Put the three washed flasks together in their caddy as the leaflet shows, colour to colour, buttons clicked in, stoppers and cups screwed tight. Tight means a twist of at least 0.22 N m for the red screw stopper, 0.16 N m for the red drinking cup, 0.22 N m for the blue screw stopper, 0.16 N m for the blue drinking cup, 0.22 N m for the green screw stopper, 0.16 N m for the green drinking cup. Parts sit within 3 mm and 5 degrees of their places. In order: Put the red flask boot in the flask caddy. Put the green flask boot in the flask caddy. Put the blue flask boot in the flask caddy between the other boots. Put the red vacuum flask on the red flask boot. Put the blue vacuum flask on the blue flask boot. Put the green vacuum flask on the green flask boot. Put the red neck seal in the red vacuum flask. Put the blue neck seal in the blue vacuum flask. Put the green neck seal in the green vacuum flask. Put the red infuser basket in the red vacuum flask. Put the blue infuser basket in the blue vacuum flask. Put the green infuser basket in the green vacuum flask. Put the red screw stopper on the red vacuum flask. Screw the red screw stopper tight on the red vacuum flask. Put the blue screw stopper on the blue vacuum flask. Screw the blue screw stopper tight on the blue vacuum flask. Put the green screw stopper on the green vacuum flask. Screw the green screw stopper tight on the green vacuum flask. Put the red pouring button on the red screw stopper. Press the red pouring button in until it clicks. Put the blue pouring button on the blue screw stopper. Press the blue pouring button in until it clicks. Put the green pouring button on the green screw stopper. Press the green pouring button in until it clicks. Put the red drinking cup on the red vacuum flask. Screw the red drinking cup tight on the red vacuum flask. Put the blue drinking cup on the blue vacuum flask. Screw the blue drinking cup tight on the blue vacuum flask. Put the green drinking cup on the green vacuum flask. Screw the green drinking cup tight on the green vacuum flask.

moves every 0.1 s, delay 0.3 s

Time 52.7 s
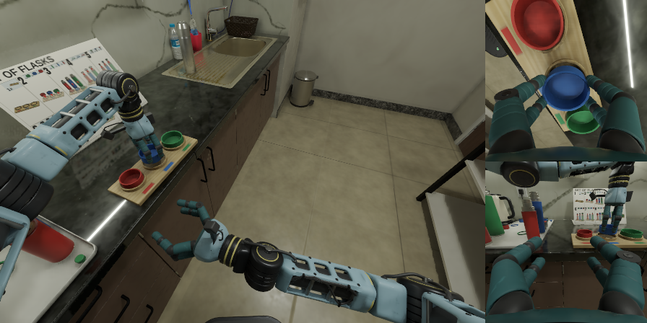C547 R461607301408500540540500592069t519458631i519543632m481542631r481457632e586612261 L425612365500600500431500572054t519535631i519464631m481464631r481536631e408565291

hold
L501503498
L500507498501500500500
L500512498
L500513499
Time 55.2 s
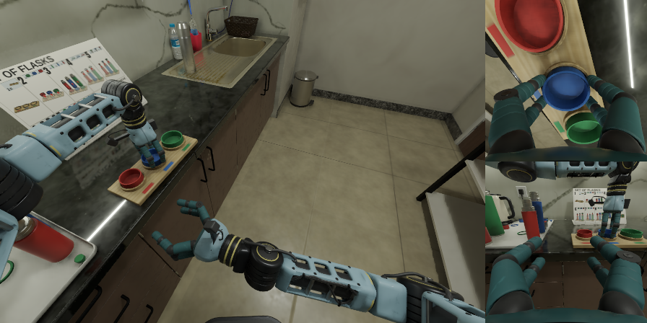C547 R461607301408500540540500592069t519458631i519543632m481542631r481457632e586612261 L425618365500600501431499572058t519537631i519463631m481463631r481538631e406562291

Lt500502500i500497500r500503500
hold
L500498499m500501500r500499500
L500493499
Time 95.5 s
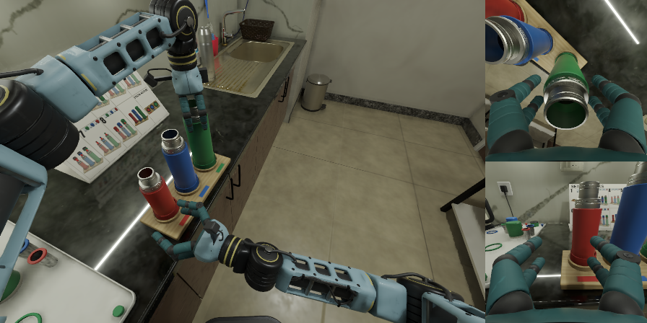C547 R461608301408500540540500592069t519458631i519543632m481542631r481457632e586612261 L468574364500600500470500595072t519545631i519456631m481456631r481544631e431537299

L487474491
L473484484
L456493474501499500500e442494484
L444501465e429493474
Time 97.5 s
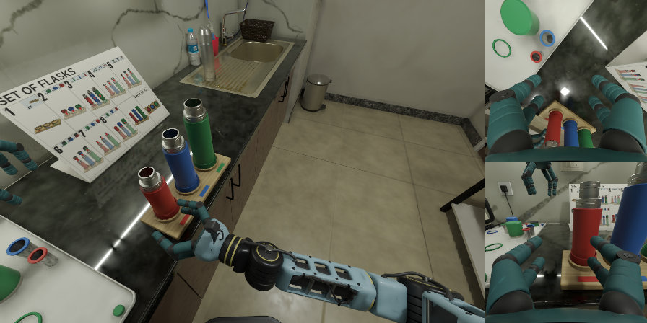C547 R461607301408500540540500592069t519458631i519543632m481542631r481457632e586612262 L378583302501600501466499594072t519545631i519456631m481456631r481544631e374552232

L439523453499499501500e508505464
L438522452
L438521452
L440521453
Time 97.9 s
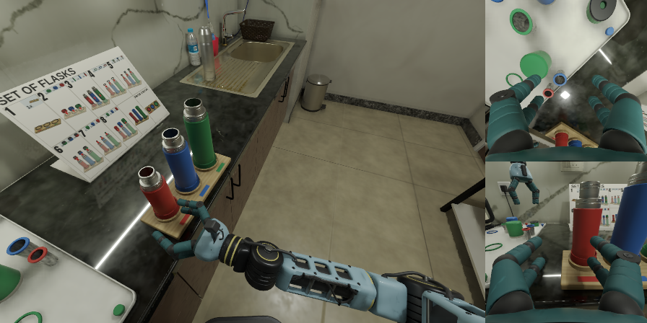C547 R461607302408500540540500592069t519458631i519543632m481542631r481457632e586612262 L358590288501600501465500594072t519545631i519456631m481456631r481544631e376557216

L444521456
L452520462e503502493
L465518472500499502500e501502497
L479514482e501503498
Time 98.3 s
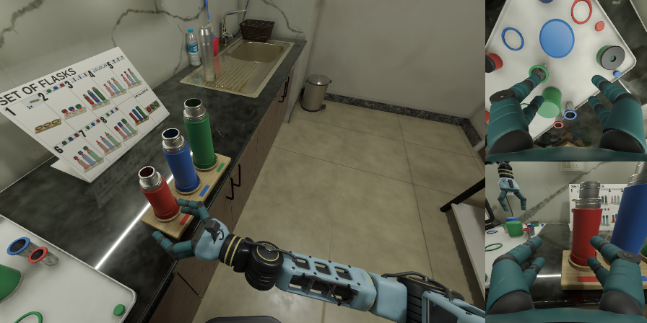C547 R461607302408500540540500592069t519458631i519543632m481542631r481457632e586612262 L337598272502600501465500594072t519545631i519456631m481456631r481544631e379557209

L490509491
L497503496
hold
hold
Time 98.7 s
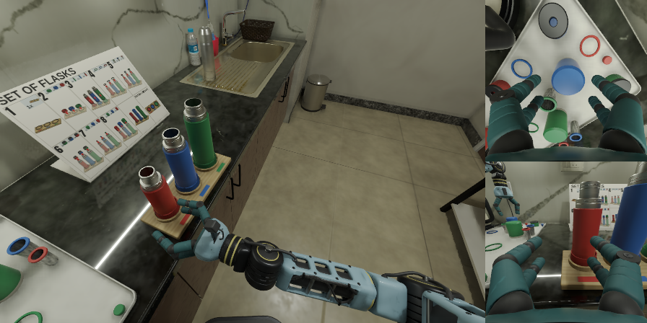C547 R461607302408500540540500592069t519458631i519543632m481542631r481457632e586612262 L327604264501600501464499593072t519545631i519456631m481456631r481544631e379558208

hold
hold
hold
L502499500
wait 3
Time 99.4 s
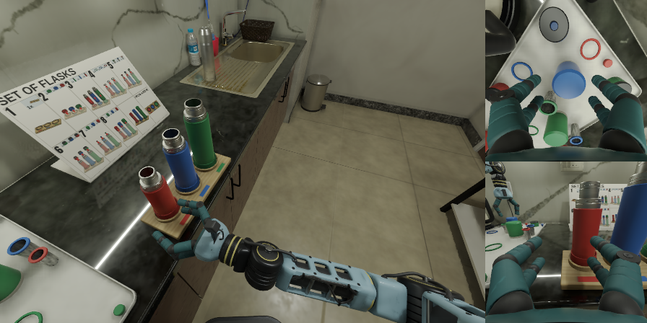C547 R461607302408500540540500592069t519458631i519543632m481542631r481457632e586612262 L327604264500600501464499593072t519545631i519456631m481456631r481544631e379558208

L501499502
L502501504
L502511504
L502521502499500500500
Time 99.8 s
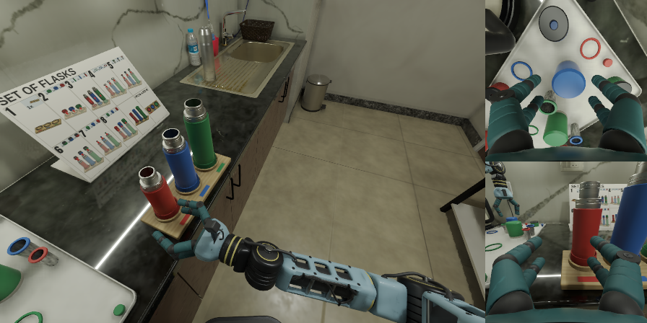C547 R461607302408500540540500592069t519458631i519543632m481542631r481457632e586612262 L327604264500600501464499593072t519545631i519456631m481456631r481544631e379558208

L501523500
L501520499
L501511499
hold
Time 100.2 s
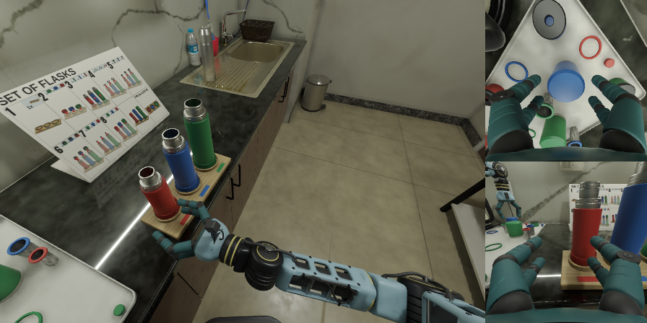C547 R461607302408500540540500592069t519458631i519543632m481542631r481457632e586612262 L327611266500600499464501593072t519545631i519456631m481456631r481544631e379558209

L501500499
hold
hold
Lt500495500i500505500m500505500r500495500
hold
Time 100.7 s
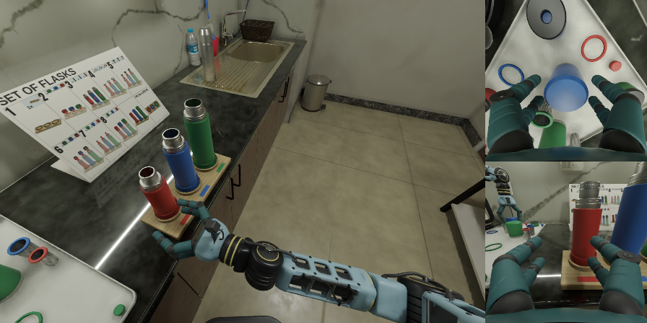C547 R461607302408500540540500592069t519458631i519543632m481542631r481457632e586612262 L327613266500600500464500593072t519545631i519456631m481456631r481544631e379558209

Lt500495500i500505500r500495500
Lt500495500i500505500m500505500r500495500
Lt500495500i500505500m500505500r500495500
Lt500495500i500505500m500505500r500495500
Lt500495500i500505500m500505500r500495500
Lt500495500i500505500m500505500r500495500
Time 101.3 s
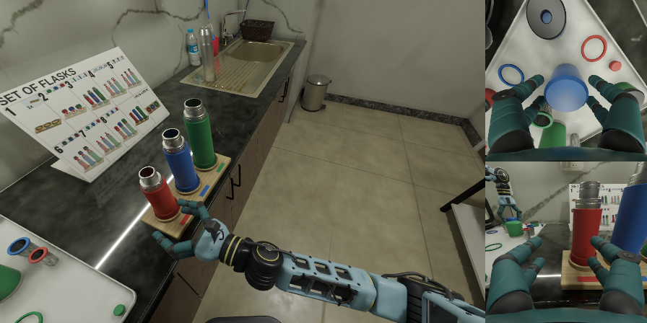C547 R461607302408500540540500592069t519458631i519543632m481542631r481457632e586612262 L327613266500600500464500593060t519538631i519461631m481461631r481539631e379558209

Lt500495500i500505500m500505500r500495500
Lt500498500i500505500m500505500r500495500
L501496499t500501500i500500499m500500499r500495500
L501492499t500497499i500505499m500505499
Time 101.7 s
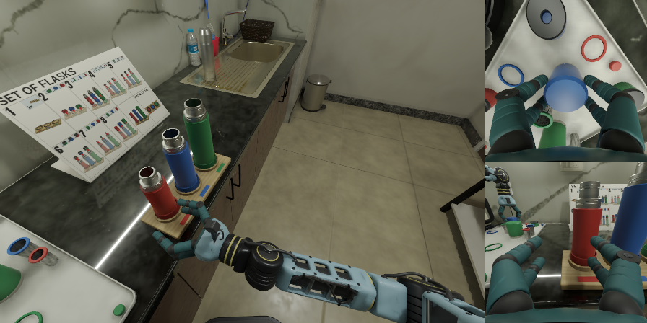C547 R461607302408500540540500592069t519458631i519543632m481542631r481457632e586612262 L327613266500600500464500593049t519532631i519467631m481467631r481533631e379558209

L501486499t500490498i500514497m500514497r500487497
L501482499t500484496i500523494m500524494r500479494e500501501
L502483499t500484496i500525494m500525494r500476493
hold
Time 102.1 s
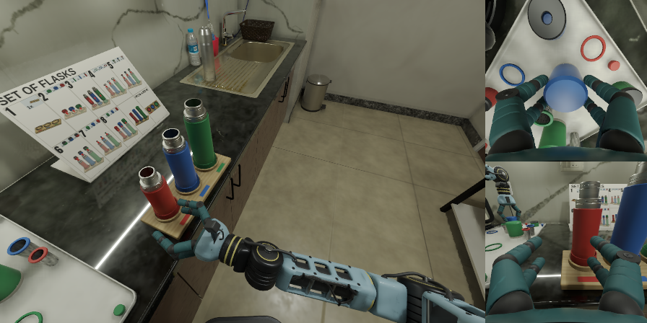C547 R461607302408500540540500592069t519458631i519543632m481542631r481457632e586612262 L327611266500600500464500593048t519532631i519468631m481467631r481531631e379557209

L501496499
hold
Lt499485497
hold
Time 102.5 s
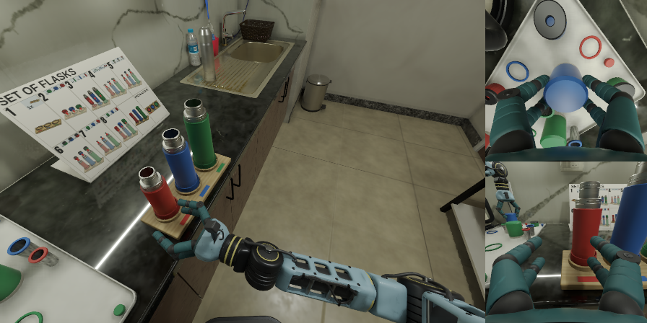C547 R461608302408500540540500592069t519458631i519543632m481542631r481457632e586612262 L327607266500600500464500593045t519530630i519469631m481469631r481530631e379558209

L503498502500502500500
L506496507500504500500
L513494515500510500500
L521493524500517500500
L531494531501525500500
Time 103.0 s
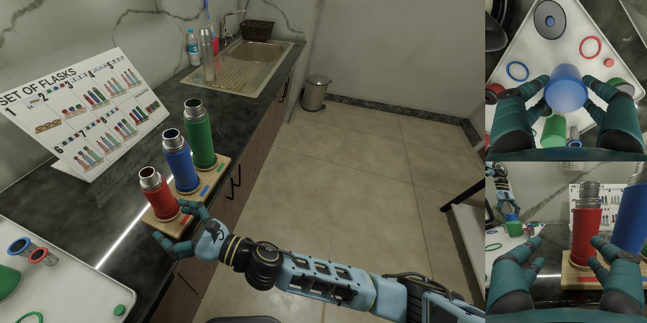C547 R461608302408500540540500592069t519458631i519543632m481542631r481457632e586612262 L328607267500600500466500594045t519530630i519469631m481469631r481530631e379558210

L542495534501532500500
L547499532501534499500e498501506
L545503526500531499500e499503504
L536508518500523499500
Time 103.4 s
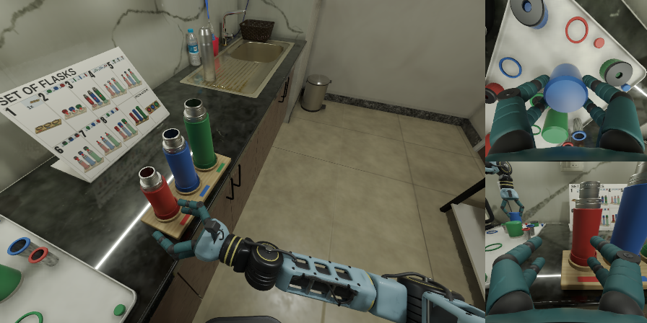C547 R461608302408500540540500592069t519458631i519543632m481542631r481457632e586612262 L336605275500600500487500599045t519530630i519469631m481469631r481530631e378557212

L523511511501514499500
L513510505
L506506501
hold
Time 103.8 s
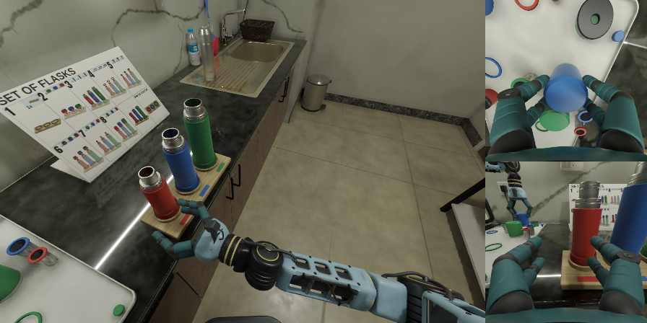C547 R461607302408500540540500592069t519458631i519543632m481542631r481457632e586612262 L350607284500600500523500597045t519530630i519469631m481469631r481530631e377557213

hold
hold
L500505500
L499510500500500501500
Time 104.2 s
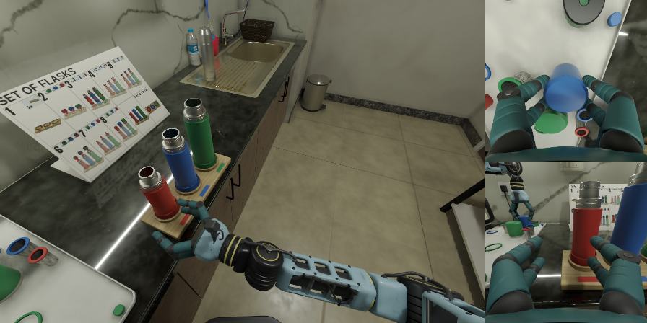C547 R461607302408500540540500592069t519458631i519543632m481542631r481457632e586612262 L352609285501600500526499597045t519530630i519469631m481469631r481530631e377557213

L500511500
L501508499
hold
hold
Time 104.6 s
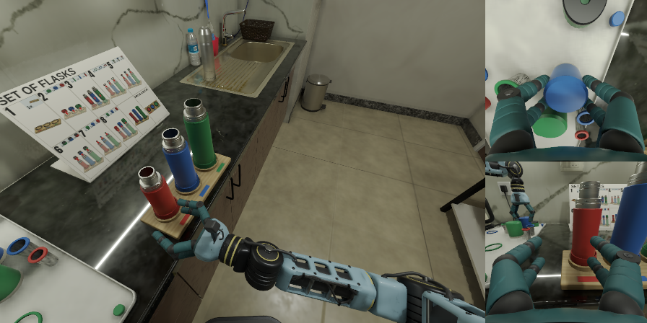C547 R461607302408500540540500592069t519458631i519543632m481542631r481457632e586612262 L352612286500600500525500597045t519530630i519469631m481469631r481530631e377557213

hold
Lt500489498i500518496m500518496r500483496
Lt500496499i500506499m500506499r500494499
Lt500501500i500499500m500499500r500501500
L501498499t500503500i500497500m500497500r500503500
Lt500505500i500495500m500495500r500505500
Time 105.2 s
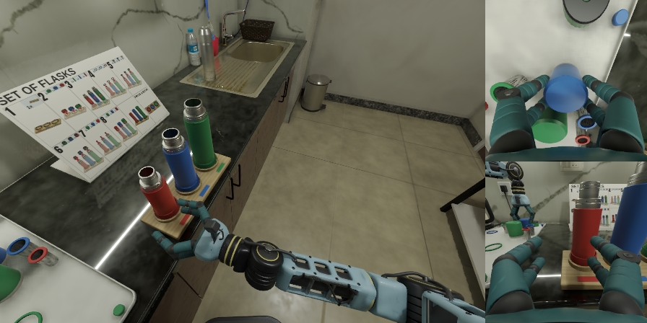C547 R461607302408500540540500592069t519458631i519543632m481542631r481457632e586612262 L352613285500600500525500597046t519531630i519469631m481468631r481530631e377557213

Lt500508500i500493500m500493500r500509500
Lt499507501
Lt499503501i500497500m500497500r500505500
Lr500501500
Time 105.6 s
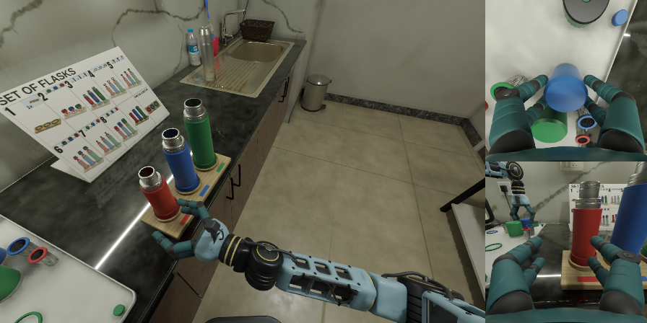C547 R461607302408500540540500592069t519458631i519543632m481542631r481457632e586612262 L352613285500600500526500597053t519535630i519465631m481465631r481534631e377557213

hold
L501497499
L501491499
L501484499
L501478499
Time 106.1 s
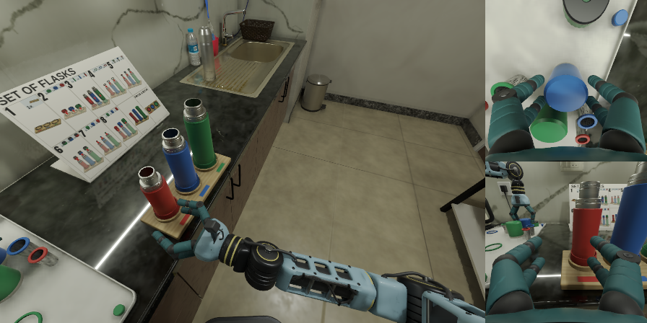C547 R461607302408500540540500592069t519458631i519543632m481542631r481457632e586612262 L352613285500600500525500597062t518539631i519461631m481461631r481539631e377557213

L501477500
L501483500
L501492499499500500500
hold
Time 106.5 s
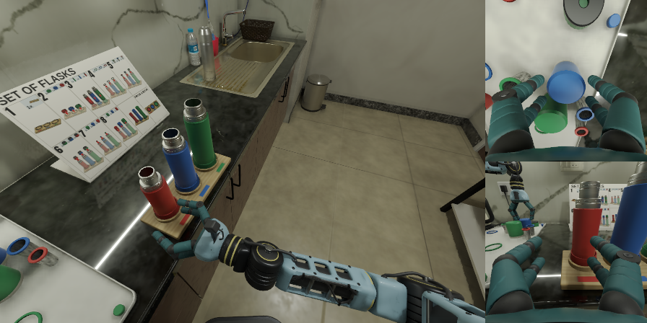C547 R461607302408500540540500592069t519458631i519543632m481542631r481457632e586612262 L352606285500600501526499597062t518539631i519461631m481461631r481539631e377556213

hold
hold
L498494499t500495500i500505500m500505500r500495500
L496490498501499500500
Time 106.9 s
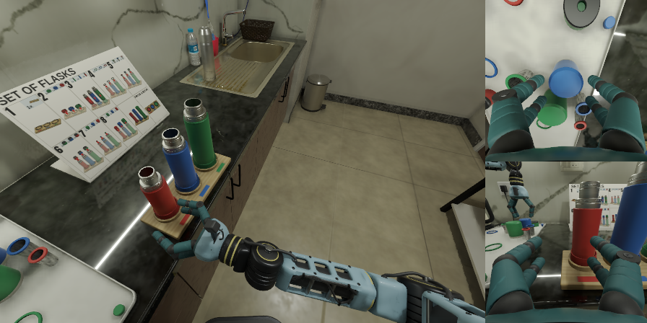C547 R461607302408500540540500592069t519458631i519543632m481542631r481457632e586612262 L352604285500600500525500597062t518539631i519461631m481461631r481539631e377556213

L492489497501497499500i500505500m500505500r500495500e500502501
L488491495501495499500t500495500i500505500m500505500r500495500e500503501
L486494494501494499500t500495500i500505500m500505500r500495500e500503501
L485496494501493499500t500495500i500505500m500505500r500495500
L485498495502493499500t500495500i500505500m500505500r500495500
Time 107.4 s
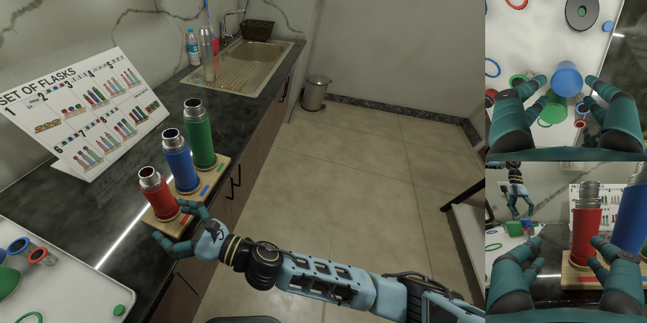C547 R461607302408500540540500592069t519458631i519543632m481542631r481457632e586612262 L349602285501600501523499597053t518534631i519465631m481465631r481535631e377557214

L485499495502493498500t500494500i500505500m500505500r500495500
L485500494503492498500t500494500i500505500m500505500r500495500
L485501494503492498500t500494500i500505500m500505500r500495500
L485502494503492499500t500494500i500505500m500505500r500495500
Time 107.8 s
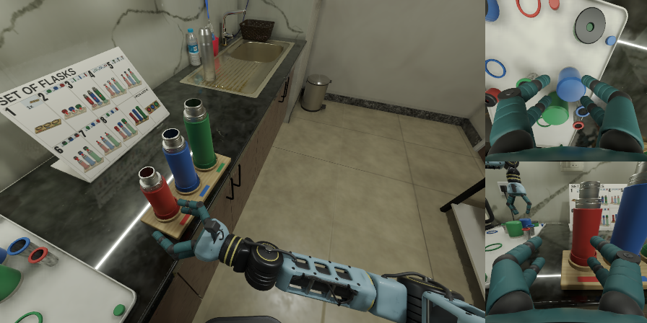C547 R461607302408500540540500592069t519458631i519543632m481542631r481457632e586612262 L344601283503600502515497599041t518528631i519471631m481470631r481530631e377557214

L485503494503492499500t500494500i500505500m500505500r500495500
L485503494503492498500t500494500i500505500m500505500r500495500
L485504494503492498500t500494500i500505500m500505500r500495500
L486504494503492498500t500494500i500505500m500505500r500495500
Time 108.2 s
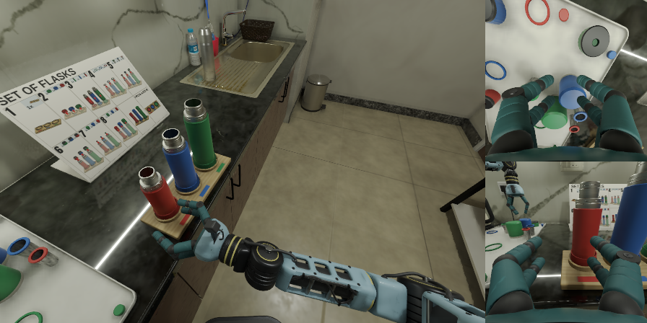C547 R461607302408500540540500592069t519458631i519543632m481542631r481457632e586612262 L337602281505600507504493600027t518520631i519477631m481477631r481524631e377557214

L487505494504492499500t500494500i500505500m500505500r500495500
L487506494504492499500t500494500i500505500m500505500r500495500
L487507493504492499500t500494500i500505500m500505500r500495500
L487507494504492499500t500494500i500505500m500505500r500495500
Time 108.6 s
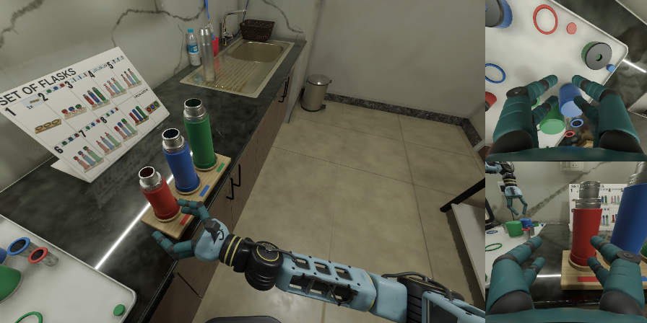C547 R461607302408500540540500592069t519458631i519543632m481542631r481457632e586612262 L332604280507599512493489599014t518513631i519482631m481482631r481518631e377557215

L487507494504492499500t500495500i500505500m500505500r500495500e500505501
L487507494503492499500i500505500m500505500r500495500
L487508494503492499500i500505500m500505500r500495500
L488508494503492499500i500505500m500505500r500495500
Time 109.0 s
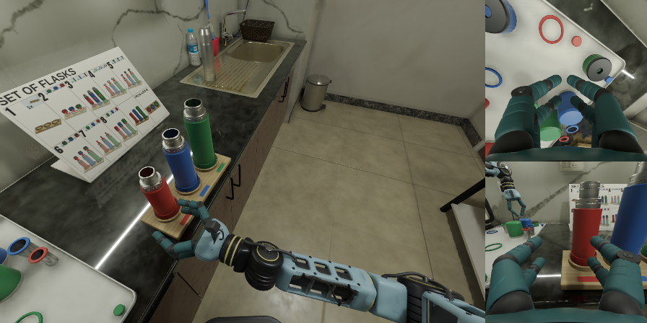C547 R461607302408500540540500592069t519458631i519543632m481542631r481457632e586612262 L327607278508598517483484597002t518506631i519488631m481487631r481513631e377558215

L487510494503491500500i500505500m500505500r500495500
L482515492503489500500t500498499i500503499m500502499r500498499
L478520491502487500500t500493497i500510496m500508496r500491496
L480522492502489500500t500488493i500517490m500516491r500484491
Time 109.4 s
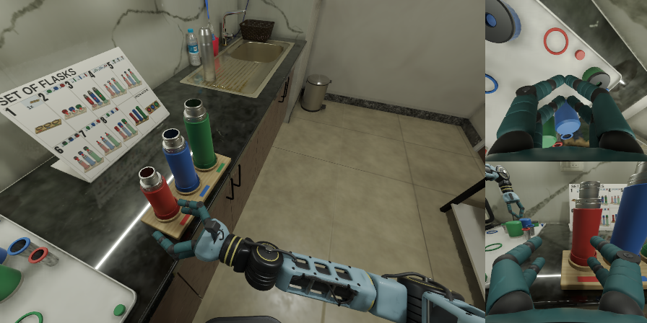C547 R461608302408500540540500592069t519458631i519543632m481542631r481457632e586612262 L322610276508597521474482595000t518505632i519491631m481492631r481508631e377559215

L486520494501493501500t500484491i500523487m500521488r500479488
L493512496
L498505498
hold
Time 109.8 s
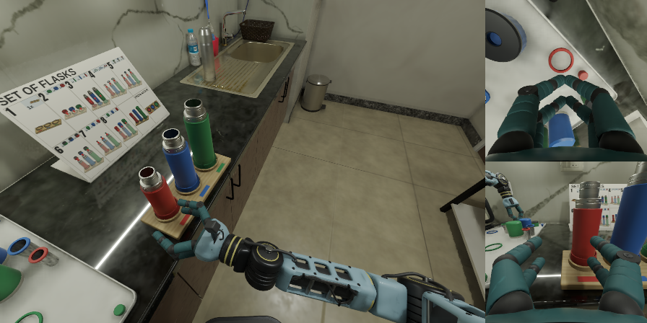C547 R461608302408500540540500592069t519458631i519543632m481542631r481457632e586612262 L315618274505597525461479590000t518503631i519493631m481495630r481505630e376559218

hold
hold
L502505499t500489494i500518490m500516491r500484491
L502511498t500490495i500515492m500513493r500486493
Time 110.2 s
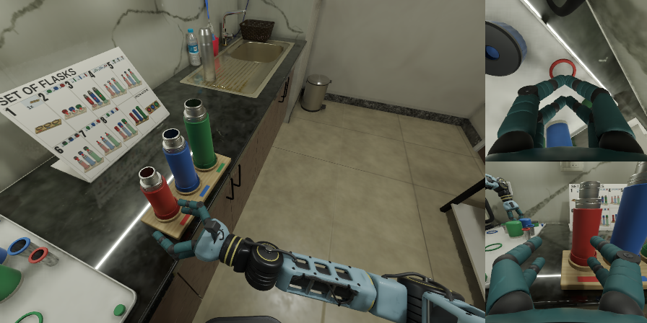C547 R461608302408500540540500592069t519458631i519543632m481542631r481457632e586612262 L314620273504597525460479589000t518503630i519493631m481495630r481505630e376559219

L502512498t500492496i500513493m500511494r500488494
L502510498i500512494m500510495r500490495
L506505496500500500500t500493497i500511495m500509496r500491496
L510502493t500494497i500510495m500509496r500492496e503506488
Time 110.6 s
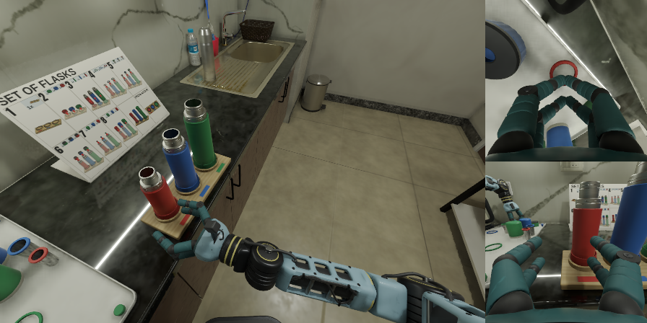C547 R461608302408500540540500592069t519458631i519543632m481542631r481457632e586612262 L314623273504597525460479589000t518503631i519493631m481494630r481505630e376559219

L514500490i500509496m500508496
L515500488m500508497r500492497
L514500489t500493497i500508497m500507497r500493497
L512499491t500494497
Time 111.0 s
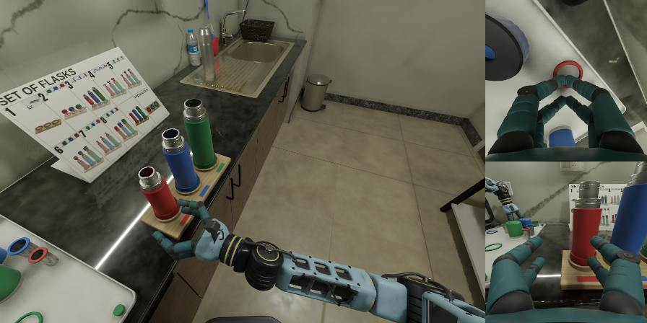C547 R461607302408500540540500592069t519458631i519543632m481542631r481457632e586612262 L317624271504597524460479589000t518504631i519493630m481494630r481506630e377560215

L507497495
L502493498i500508497
L500489500t500494498
L500486501499500500500
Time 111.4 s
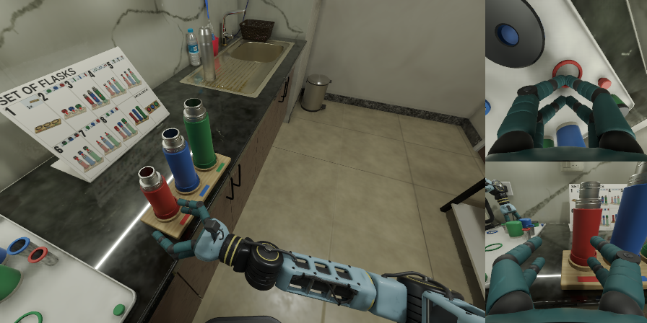C547 R461607302408500540540500592069t519458631i519543632m481542631r481457632e586612262 L320623269504597524460479589000t518504631i519493631m481494630r481506630e379561209

L501486501493500501500
L502486501487500502500
L502488501482500503500
L502489502481500504500m500507497
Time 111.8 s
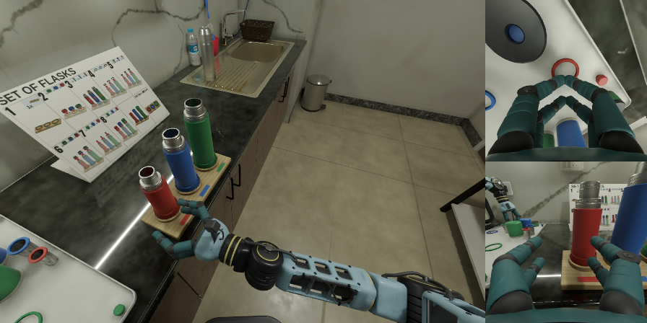C547 R461607302408500540540500592069t519458631i519543632m481542631r481457632e586612262 L320619269504598520460483590000t518504631i519492631m481494630r481506630e379560210

L501493501487500503500r500493497
L501496500
L501498499498500500500
hold
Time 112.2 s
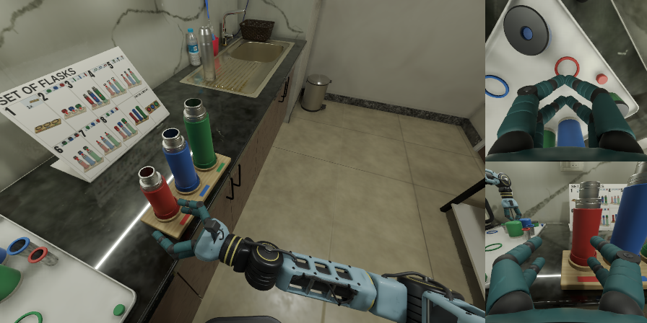C547 R461607302408500540540500592069t519458631i519543632m481542631r481457632e586612262 L320616269500600502461499592000t518504631i519492631m481494630r481506630e376556216

L501499499
Lm500506497r500494497
Lt500504501i500499500m500498501r500502501
Lt500520505i500478505m500476506r500524506
Lt500541505i500459504m500462505r500538505
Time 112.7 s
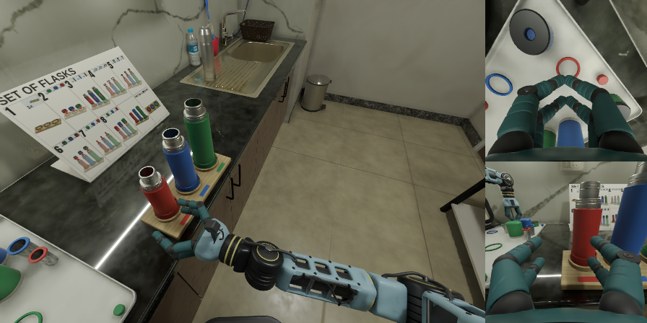C547 R461607302408500540540500592069t519458631i519543632m481542631r481457632e586612262 L320616269500600500461500592000t518504631i519492631m481494630r481506630e376556217

Lt500555499i500452502m500452502r500548502
Li500459497m500463498r500536498
Lt500526495i500473495m500470495r500530495
Lt500510497
